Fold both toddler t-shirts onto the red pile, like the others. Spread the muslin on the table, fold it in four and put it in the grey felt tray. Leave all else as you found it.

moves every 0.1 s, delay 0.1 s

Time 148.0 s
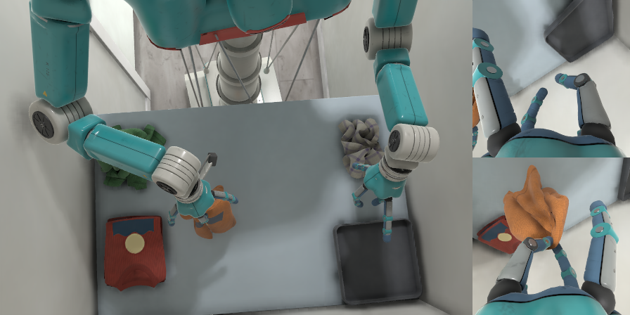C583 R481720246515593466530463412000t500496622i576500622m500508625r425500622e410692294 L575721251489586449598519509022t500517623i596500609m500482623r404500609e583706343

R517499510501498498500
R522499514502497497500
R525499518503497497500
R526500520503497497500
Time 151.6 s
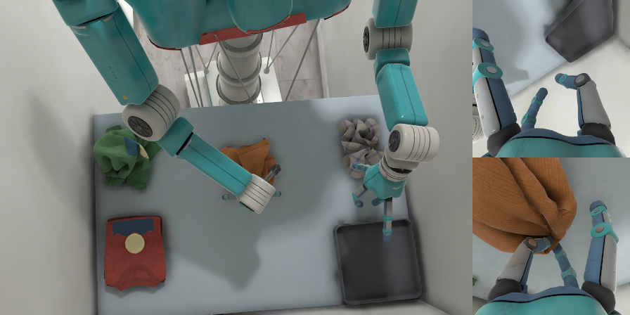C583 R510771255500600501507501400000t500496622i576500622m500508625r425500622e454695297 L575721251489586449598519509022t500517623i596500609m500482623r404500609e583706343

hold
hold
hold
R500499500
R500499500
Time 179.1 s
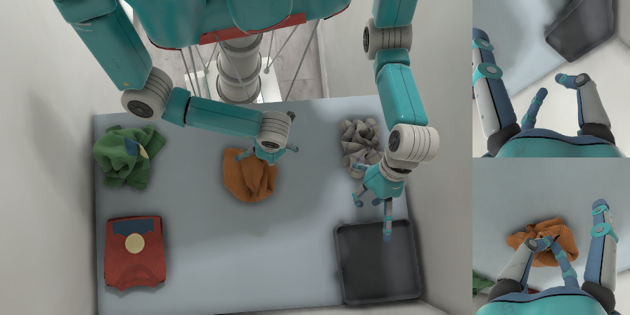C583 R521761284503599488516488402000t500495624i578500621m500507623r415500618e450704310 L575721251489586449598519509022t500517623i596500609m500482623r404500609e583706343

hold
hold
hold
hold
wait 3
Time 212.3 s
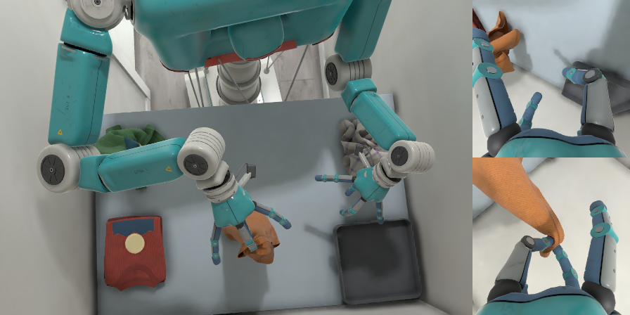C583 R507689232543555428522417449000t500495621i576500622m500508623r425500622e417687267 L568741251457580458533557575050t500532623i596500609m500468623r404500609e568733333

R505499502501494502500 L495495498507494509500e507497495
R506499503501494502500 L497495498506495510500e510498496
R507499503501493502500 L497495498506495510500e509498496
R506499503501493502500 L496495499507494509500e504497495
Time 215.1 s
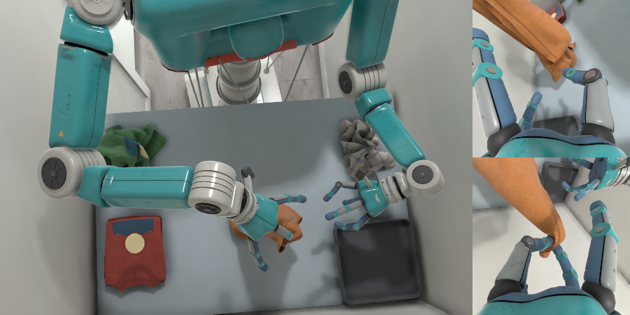C583 R522691236561570463561429466000t500495621i576500622m500508622r425500622e422680264 L557732246418547466463501593050t500532623i596500609m500468623r404500609e576730328

hold
hold
hold
hold
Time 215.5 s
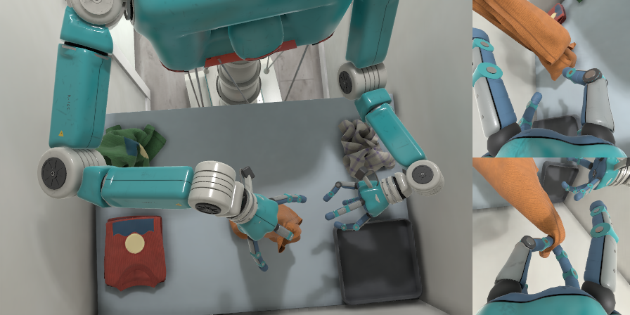C583 R522691236561570463561429466000t500495621i576500622m500508622r425500622e422680264 L557732246418547466463501593050t500532623i596500609m500468623r404500609e576730328

hold
hold
hold
hold
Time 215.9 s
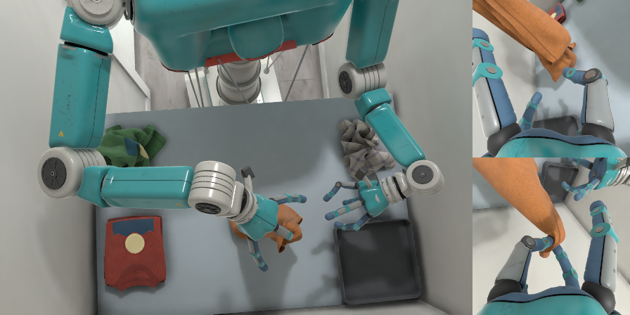C583 R522691236561570463561429466000t500495621i576500622m500508622r425500622e422680264 L557732246418547466463501593050t500532623i596500609m500468623r404500609e576730328

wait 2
L499500499501500501500
L499502497503501503500
L498504495505501505500
L496507494507501506500
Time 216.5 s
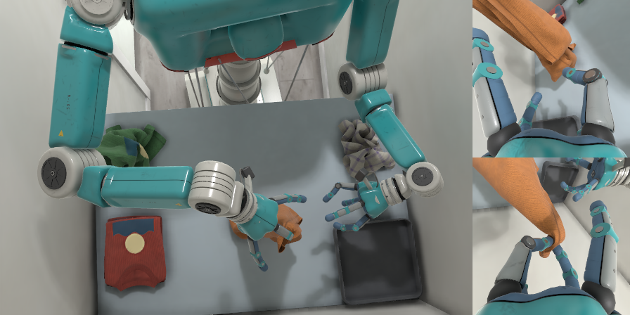C583 R522691236561570463561429466000t500495621i576500622m500508622r425500622e422680264 L557732245417546468463499593050t500532623i596500609m500468623r404500609e576729327

L494508494508502508500
L493507494509502509500
L491507495509502509500
L489506496509502508500
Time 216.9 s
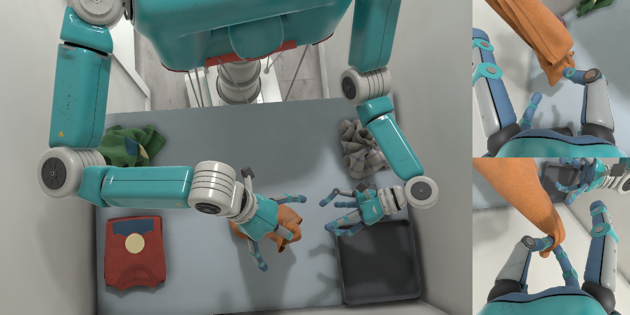C583 R522691236561570463561429466000t500495621i576500622m500508622r425500622e422680264 L554736242411538476467481593050t500532623i596500609m500468623r404500609e577725322

L487504497509502508500
L486503498509502509500
L486502498509502509500
L485501499508501507500
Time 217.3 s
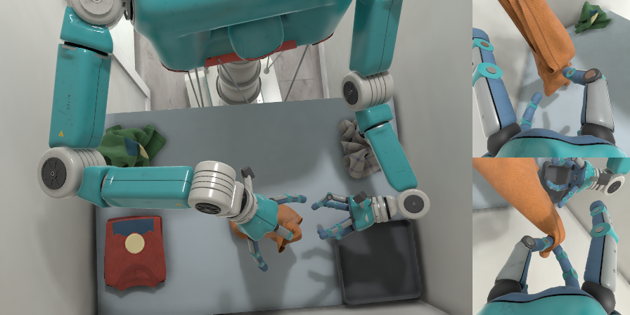C583 R522691236561570463561429466000t500495621i576500622m500508622r425500622e422680264 L549739240406529484474465590050t500532623i596500609m500468623r404500609e576721318

L483499501504500504500
L480498504
L479497505
L480497505
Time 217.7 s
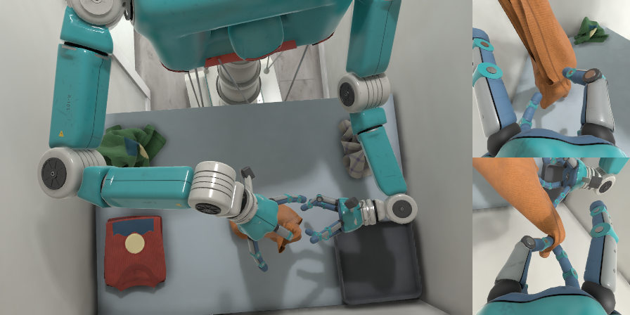C583 R522691236561570463561429466000t500495621i576500622m500508622r425500622e422680264 L541739241404524486477459588050t500532623i596500609m500468623r404500609e571722318

L484497505
L489497504
L494498503
hold
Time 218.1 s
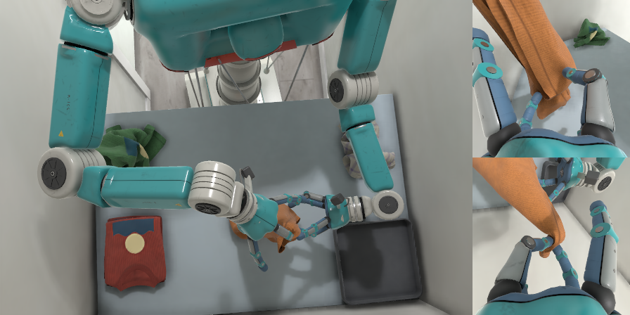C583 R522691236561570463561429466000t500495621i576500622m500508622r425500622e422680264 L535738242404524486476459588050t500532623i596500609m500468623r404500609e568724320

hold
hold
hold
hold
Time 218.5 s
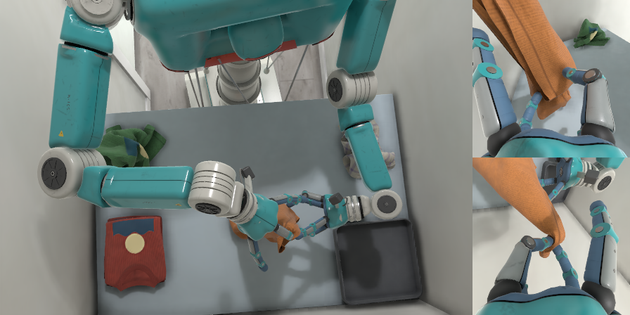C583 R522691236561570463561429466000t500495621i576500622m500508622r425500622e422680264 L534738242404524486476459588050t500532623i596500609m500468623r404500609e568724320

hold
hold
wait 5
Lt500495500m500505500
hold
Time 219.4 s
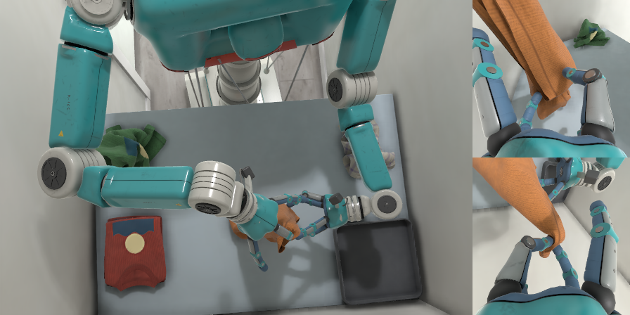C583 R522691236561570463561429466000t500495621i576500622m500508622r425500622e422680264 L535738242404524486477459588049t500531623i596500609m500469623r404500609e568724320

Lt500495500m500505500
Lt500495500m500505500
Lt500495500m500505500
Lt500495500m500505500
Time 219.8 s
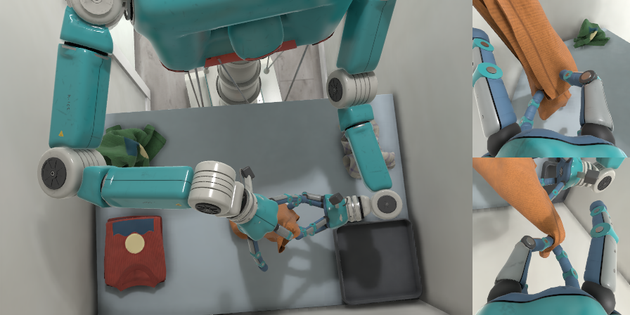C583 R522691236561570463561429466000t500495621i576500622m500508622r425500622e422680264 L535738242404524486476459588036t500524623i596500609m500475623r404500609e568724320

Lt500495500m500505500
Lt500495500m500505500
Lt500495500m500505500
Lt500495500m500505500
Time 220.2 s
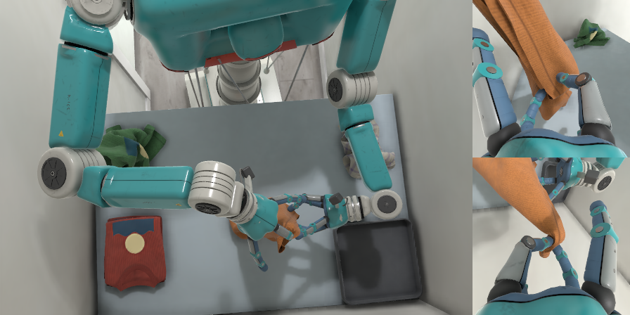C583 R522691236561570463561429466000t500495621i576500622m500508622r425500622e422680264 L535738242404524486477459588026t500519623i596500609m500479623r404500609e568724320

Lt500495500m500505500
Lt500495500m500505500
Lt500495500m500506500
Lt500495500m500506500
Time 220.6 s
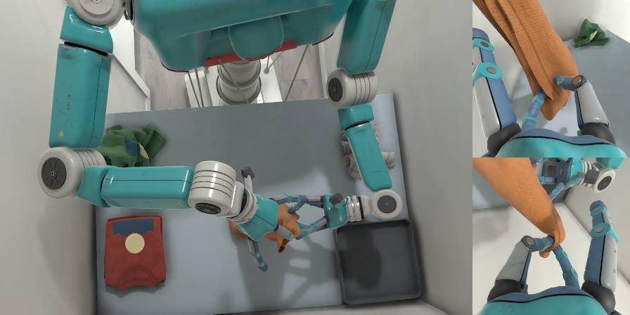C583 R522691236561570463561429466000t500495621i576500622m500508622r425500622e422680264 L535738242404524486477459588013t500512623i596500609m500485624r404500609e568724320

Lt500495500m500506500
Lt500495500m500506500
Lt500495500m500506500
Lt500495500m500506499
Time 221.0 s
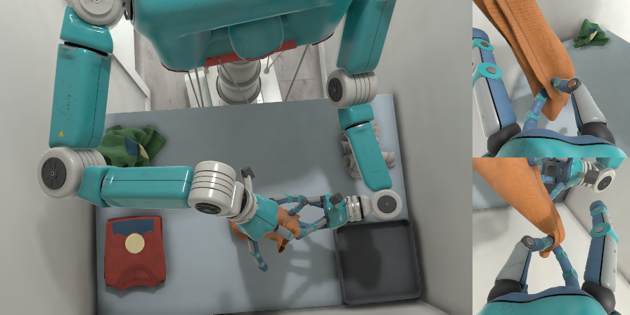C583 R522691236561570463561429466000t500495621i576500622m500508622r425500622e422680264 L535738242404524486477459588003t500507624i596500609m500491624r404500609e568724320

Lt500494499m500508501
Lt500493499m500509501
Lt500492499m500510499
Lt500483489i498500502m500528483r501500501
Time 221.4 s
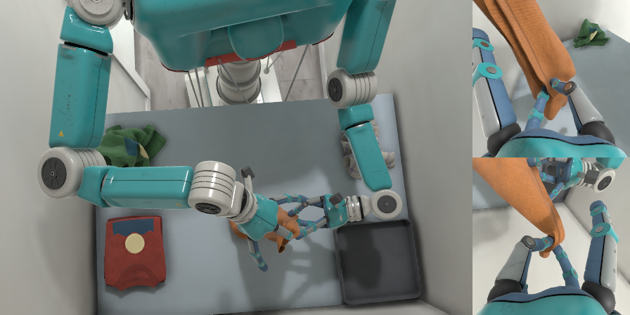C583 R522691236561570463561429466000t500495621i576500622m500508622r425500622e422680264 L535738242404524486477459588000t500506626i596500609m500492628r404500609e568724320

Lt500470476i495500504m500548462r503500503
Lt500463463m500556439r505500505
Li495500504r506500505
Li495500504r507500505
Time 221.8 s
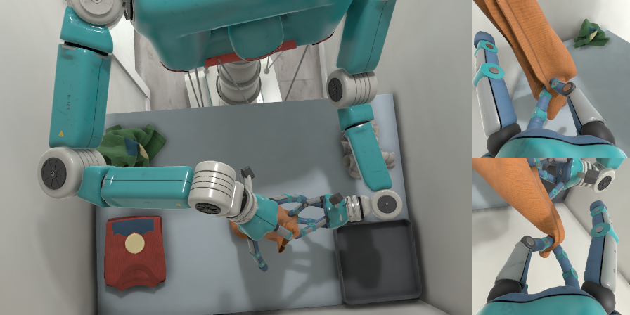C583 R522691236561570463561429466000t500495621i576500622m500508622r425500622e422680264 L535738242404524486477459588000t500505625i592500612m500494628r407500612e568724320

Li495500504r506500504
Li494500504
Li494500504
Li495500503r498500499
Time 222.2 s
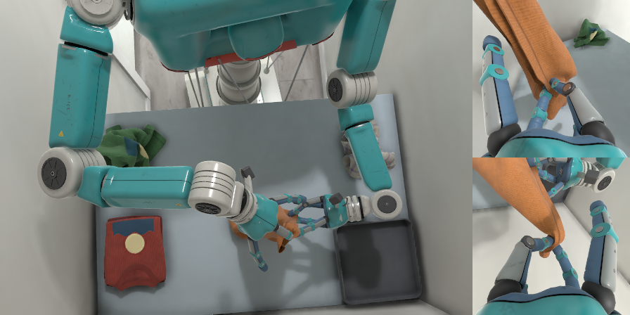C583 R522691236561570463561429466000t500495621i576500622m500508622r425500622e422680264 L535738242404524486477459588000t500505625i585500617m500494628r418500619e568724320

Li495500503
Lr497500498
L500498501i496500502
R500499501499501499500 L502498501498501499500
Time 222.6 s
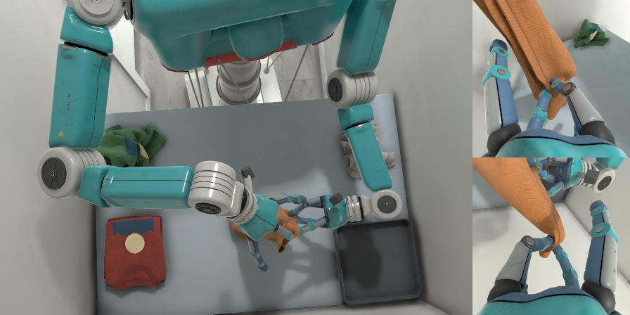C583 R522691236561570463561429466000t500495621i576500622m500508622r425500622e422680264 L535738242404524486477459588000t500505625i581500620m500494628r416500618e568724320

R499499501499502499500 L504498501495501497500r501500500
R499498501499503499500 L505497501493500495500i498500501r502500501
R499498500498504498500 L507496501491500494500i498500501r502500501
R498498500498504498500 L507495501489501493500r504500502
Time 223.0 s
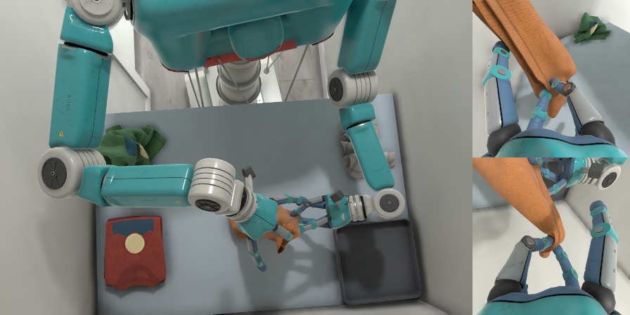C583 R522691236561568459558427465000t500495621i576500622m500508622r425500622e422681264 L537737242406529484475469592000t500505625i578500621m500494628r417500619e569725321

R498498499498505498500 L507494500489501493500i498500501
R497498498498505498500 L507493500489501493500
R497498499498505498500 L507493500489501492500r503500502
R496497499498505498500 L507492499489501492500r503500501
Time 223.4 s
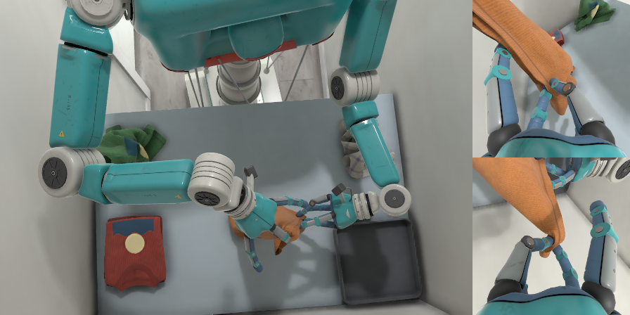C583 R521691235560565453553424462000t500495621i576500622m500508623r425500622e421682265 L540735242409537480474488596000t500505625i577500622m500494628r421500620e570726322

R496497498498505498500 L506491499489501493500
R496497497498505498500 L506491499489500493500r501500500
R496497497498505498500 L505490498488500493500t500463465r502500501
R495497497498505498500 L505489498488501493500
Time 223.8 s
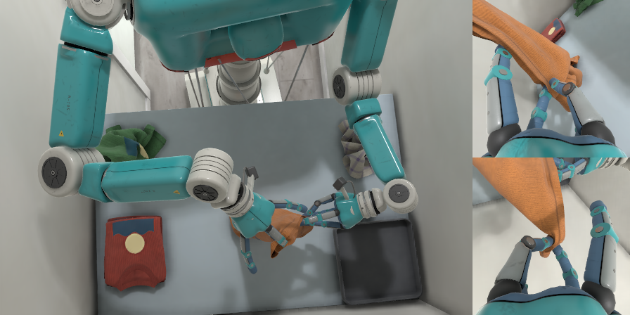C583 R519690233558562447548421461000t500495621i576500622m500508623r425500622e420683265 L543732241414543473474507596000t500505625i576500622m500494628r423500621e572727323

R494497497498505498500 L505489498489501493500
R494497497499505498500 L505488497489501493500
R495496496499505498500 L504488497489501492500
R495496496498505498500 L503487497489500492500e499500500
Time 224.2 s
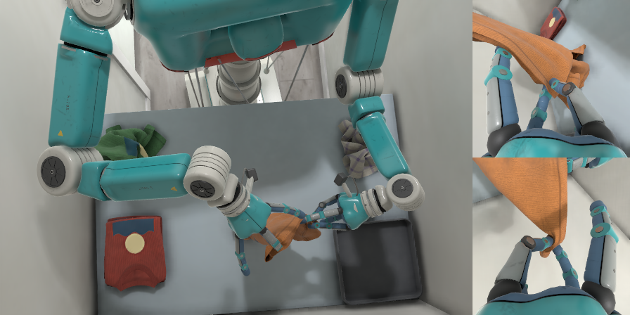C583 R517689231556559441542419459000t500495621i576500622m500508623r425500622e419684266 L545728239418547467477525594000t500505625i576500622m500494628r425500622e573726323

R494497496498505498500 L503487497489500493500
R493496496498505498500e496499501 L502486497489501493500
R493496496498505498500 L503486497489501493500
R494496495498505498500 L503486496488501493500
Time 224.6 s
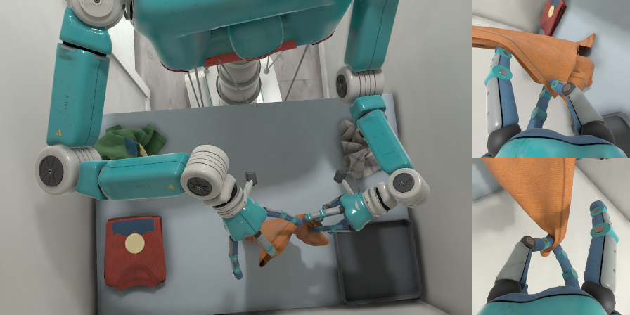C583 R514688229553555436536417458000t500495621i576500622m500508623r425500622e418684266 L546723237423550460482543589000t500505625i576500622m500494628r425500622e574726323

R494496495498505498500 L502486496488501493500
R493495495498505498500 L502486496489501493500
R493496495498505498500 L502486496489501492500
R493496495498505498500 L501485496489501492500
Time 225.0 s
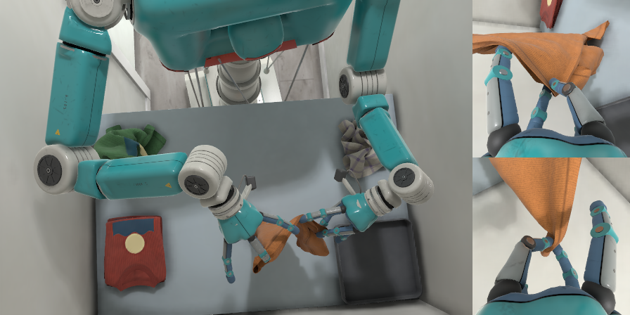C583 R511687226550552430531415458000t500495621i576500622m500508623r425500622e417685267 L548717235429551452488559580000t500505625i576500622m500494628r425500622e575725323

R493496495498505498500 L500485496489500493500
R492496495498505498500 L500485495489499493500
R492495495497506499500 L500484495489498494500
R492495494495508499500 L500483494489495495500
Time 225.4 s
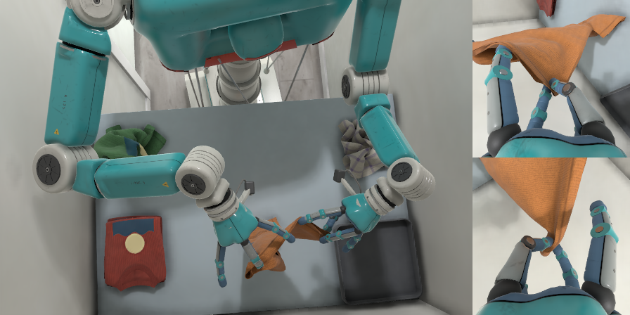C583 R508686223546549426526413458000t500495621i576500622m500508623r425500622e416686267 L548712232434550444494570571000t500505625i576500622m500494628r425500622e576725322

R492495494494509498500 L500483493489493495500
R491494494495509498500 L499481493490493495500
R490494493495509498500 L498480491490493495500
R490493492494509498500 L497478490490493495500
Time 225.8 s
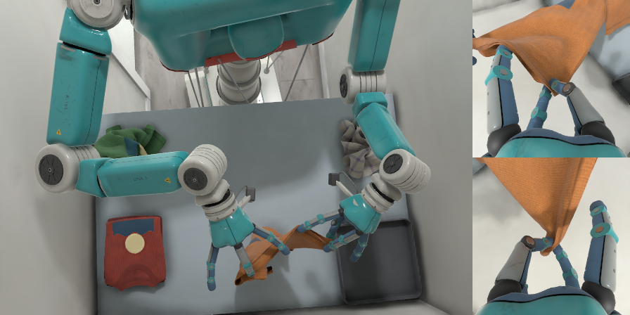C583 R504683220536541416517409463000t500495621i576500622m500509623r425500622e417687267 L548703228445545429493582557000t500505625i576500622m500494628r425500622e574725322

R489493492494508498500 L497477489490493495500e491497495
R488492492494508498500 L497475488489493495500
R487492491495509498500 L497475487489492495500
R488492490495509498500e500497499 L496474486490492496500
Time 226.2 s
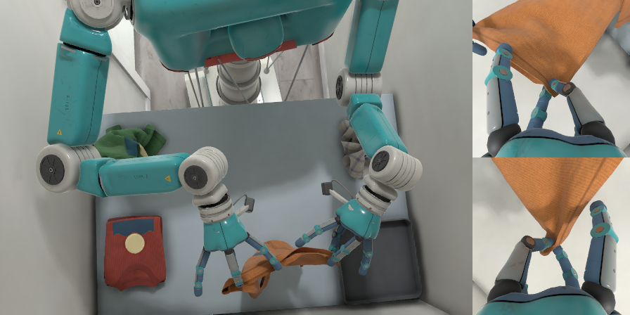C583 R499681215525533409510406469000t500495621i576500622m500509623r425500622e417688267 L547694222457537418494590543000t500505625i576500622m500494628r425500622e571723319

R488492490494509499500 L496473486490493495500
R486491490494509499500 L496473485490493495500
R487492490495508498500 L495474486490493496500
R488492491495508498500 L495476487491493496500
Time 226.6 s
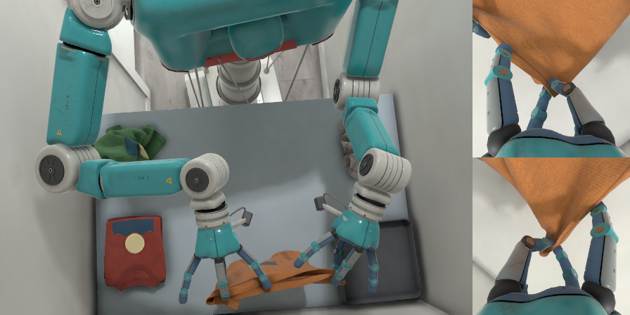C583 R494678211515526405505403475000t500495621i576500622m500509623r425500622e417687267 L546684216467528410496595531000t500505625i576500622m500494628r425500622e569720316

R490493493496506499500 L496480489493494496500
R493494495497504499500 L497484492495496497500
R495496497498503499500 L499490497496498499500
L500495500
